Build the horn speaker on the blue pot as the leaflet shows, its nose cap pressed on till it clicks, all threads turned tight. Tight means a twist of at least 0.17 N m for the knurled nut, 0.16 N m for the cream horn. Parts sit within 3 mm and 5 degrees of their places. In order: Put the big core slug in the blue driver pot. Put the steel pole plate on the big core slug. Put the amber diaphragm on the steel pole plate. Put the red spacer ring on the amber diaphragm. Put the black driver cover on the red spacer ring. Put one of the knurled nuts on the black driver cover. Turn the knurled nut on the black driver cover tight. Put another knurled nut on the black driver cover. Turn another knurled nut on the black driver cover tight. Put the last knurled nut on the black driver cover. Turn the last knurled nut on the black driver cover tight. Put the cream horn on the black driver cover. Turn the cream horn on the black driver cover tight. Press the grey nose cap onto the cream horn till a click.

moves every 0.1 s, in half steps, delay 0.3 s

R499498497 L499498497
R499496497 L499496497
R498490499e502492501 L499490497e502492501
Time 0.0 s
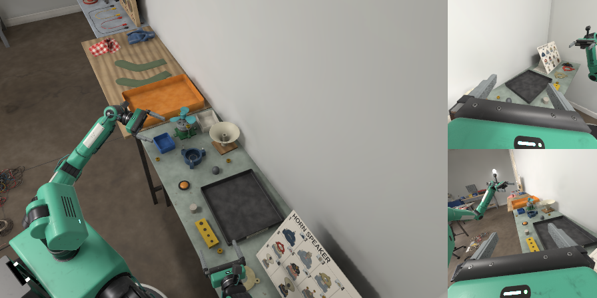C548 R500768382467516593594503533110e487844304 L433757513593517468464523410110e321807492

R498482499e499482502 L498480499e502482501
R498472499e497472501 L498470499e503472499
R499464497e497464501 L497462498e503464499
R499456497e502456501 L497456496e502458501
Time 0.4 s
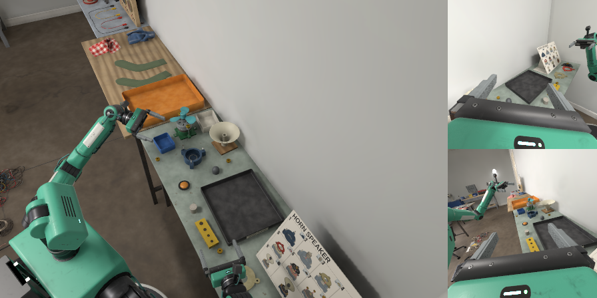C548 R500766382467516593594503533110e488842304 L433755513593517468464523409110e321805493

R499448497e508452502 L499448497e503452502
R498442499e513448501 L499444497e506450506
R498448499e506452501 L498448499e505454503
R497454496e502456501 L498452499e503454502
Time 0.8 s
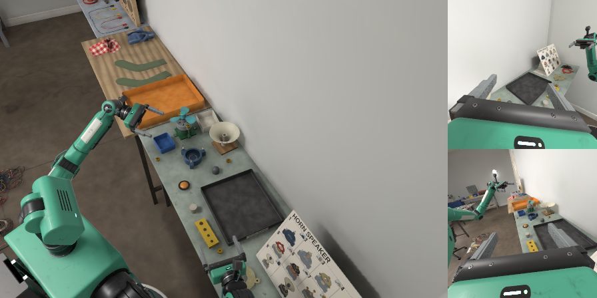C548 R500757382467516593594503533110e488833304 L433747513593517468464523410110e321797493

R497458496e497460501 L499456497e502458501
R499456497e500458500 L499456497e502458501
R498456499e502456501 L499456497e503458499
R498456499e499458502 L498456499e503458499
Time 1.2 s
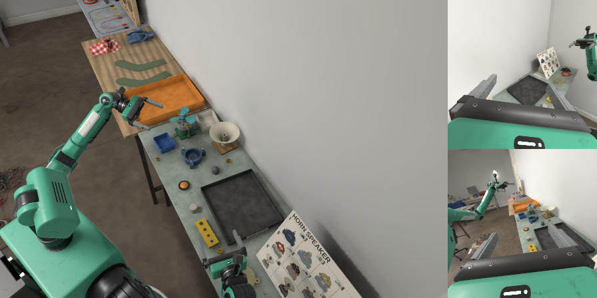C548 R500747382467516593594503533110e489823304 L433736513593517468464523410110e321787493

R498454499e499456502 L498454499e503456499
R499454497e500456500 L497452498e502456501
R499456497e500456500 L497454496e502456501
R499458497e497460501 L499458497e503458499
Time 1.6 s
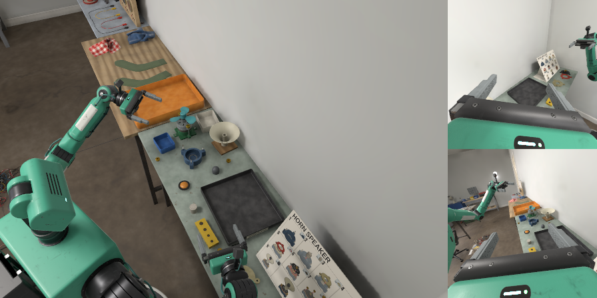C548 R500738382467516593594503533110e489814304 L433728513593517468464523409110e321778493

R499456497e499456502 L499456497e503458499
R499454497e502456501 L498452499e503456502
R497454498e502456501 L499454497e502456501
R497454498e502456501 L499456497e502456501
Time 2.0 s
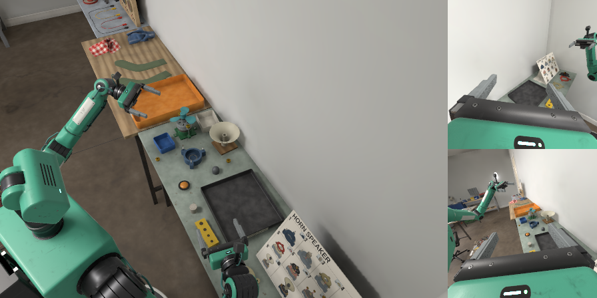C548 R500729382467516593594503533110e489805304 L433718513593517468464523409110e321769493

R498456499e502456501 L497456496e503458499
R499456497e502456501 L497454498e504458500
R499456497e499458502 L498456499e504458500
R499456497e499456502 L499454497e503456502
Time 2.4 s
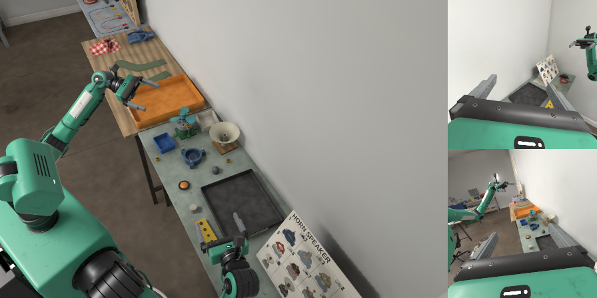C548 R500720382467516593594503533110e489796304 L433709513593517468464523410110e321760493

R499456497e499456502 L499454497e502456501
R497456496e500456500 L499454497e502456501
R497456498e500458500 L498456499e503458499
R498456499e502458501 L497456498e503458499
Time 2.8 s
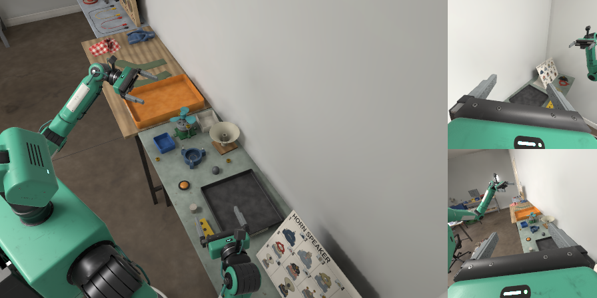C548 R500711382467516593594503533110e489787304 L433700513593517468464523410110e321751493

R499458497e499460502 L497460498e503460499
R499466497e492464502 L499466497e501464498
R499476497e487472502 L499474497e502470497
R498484499e493484501 L499484497e501482498
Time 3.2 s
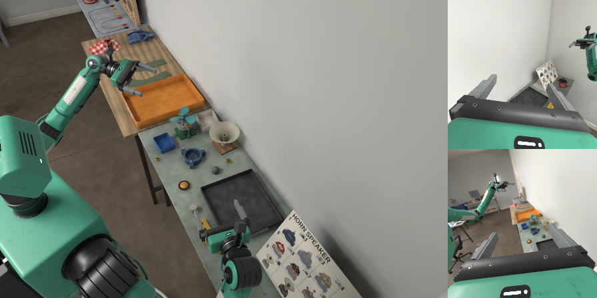C548 R500702382467516593594503533110e489778304 L433691513593517468464523410110e321742493

hold
hold
R499498497
hold
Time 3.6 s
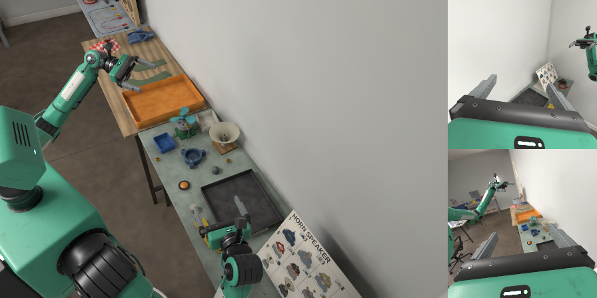C548 R500699382467516593594503533110e487774304 L433688513593517468464523410110e321738492

L497496496
hold
L499492493501502498500
L502484488501504494500e503498502
L507474479502506488500e501494503
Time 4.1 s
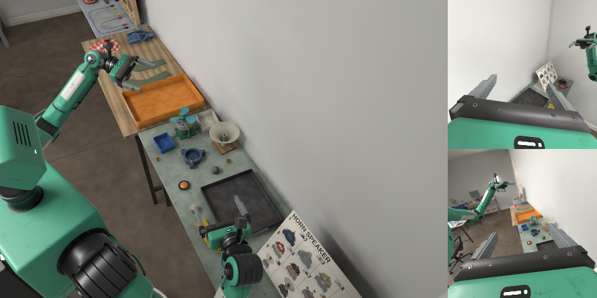C548 R500699382467516593594503533110e487774304 L433688513593517468464523410110e321738492

L509462468504508481500e500492504
L511450460502510476500e499490506
L512440454500510470500e501488507
L512430449499510465500e501484507
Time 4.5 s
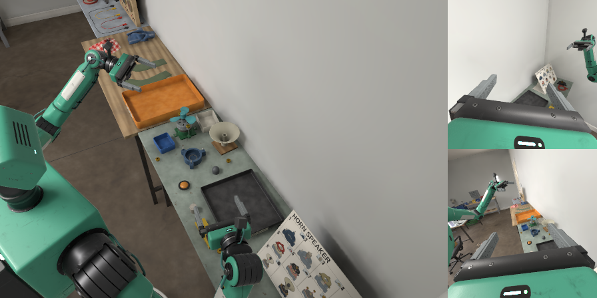C548 R500699382467516593594503533110e487774304 L434685510593512465463526411110e321737493

L510426449496510461500e498482508
L507424451495508460500e497480510
L506424456489504462500e497480510
L508426465484498463500e497478510
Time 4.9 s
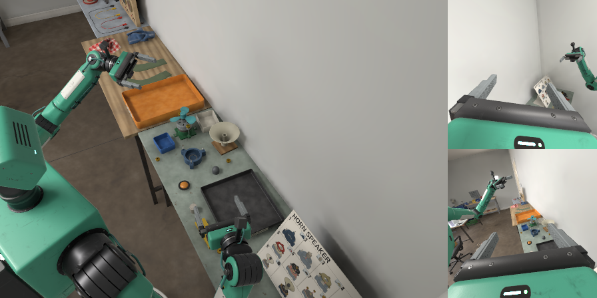C548 R500699382467516593594503533110e487774304 L437672501590492458463535414110e320733494

L509434475481494469500e495476509
L513446489478488474500e495476509
L518462501473482483500e493476508
L526484510470476492500e492476507
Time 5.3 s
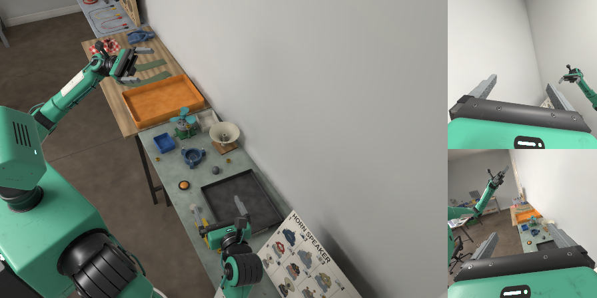C548 R500699382467516593594503533110e488774304 L439657493584464459472536411110e318728497

L531508517470472504500e492474507
L536536522472472517500e490474506
L539564524475472529500e487472507
L539588517478472540500e490472506
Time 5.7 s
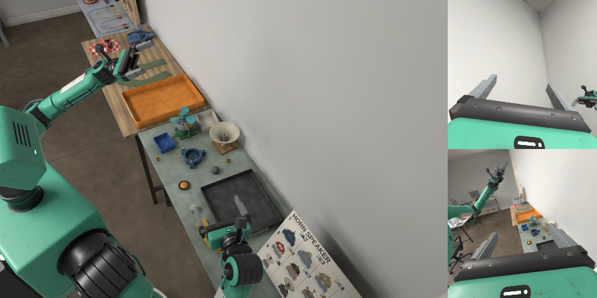C548 R500699382467516593594503533110e487774304 L444651494584450480489520403110e316723498

L533610507482476549500e488472505
L521626496484480557500e486472504
L509638484488488562500e486472504
L495646472491494566500e486472504
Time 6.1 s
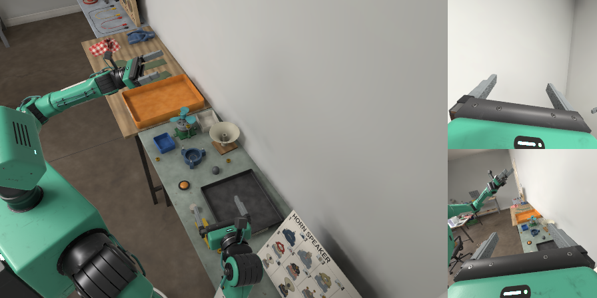C548 R500699382467516593594503533110e487774304 L452666499595469505506503400110e314718499

L479642463495500566500e489472503
L468634455497506563500e490478501
L459622450497512558500e490482501
L451608448498514554500e493484501
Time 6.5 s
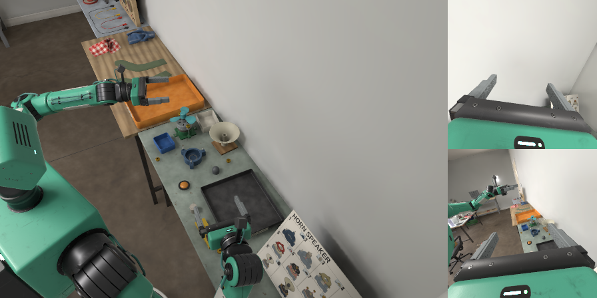C548 R500699382467516593594503533110e487774304 L454695495598513514514499401110e311713499

L450592449496516548500
L452570455496516539500
L458556461498514533500
L465542469500510525500
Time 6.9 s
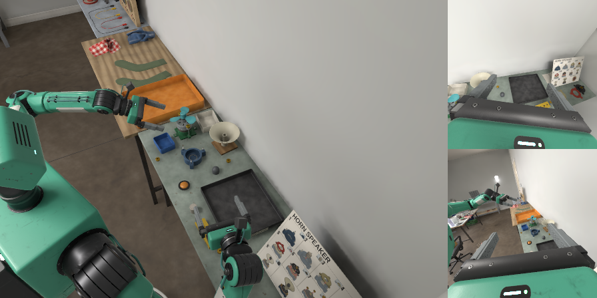C548 R500699382467516593594503533110e487774304 L445720485586551506506502400110e308709499

L476526477500508516500
L486510488498504508500
hold
L498498499
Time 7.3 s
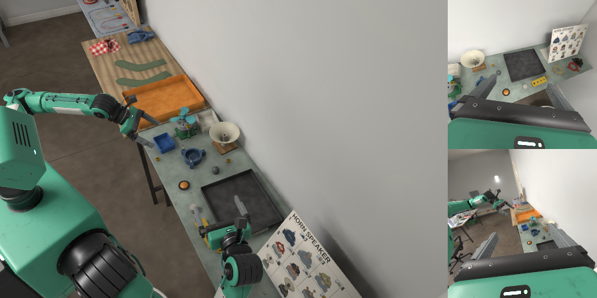C548 R500699382467516593594503533110e487774304 L437731478573568498497501400110e307708499

hold
hold
hold
hold
L497498496
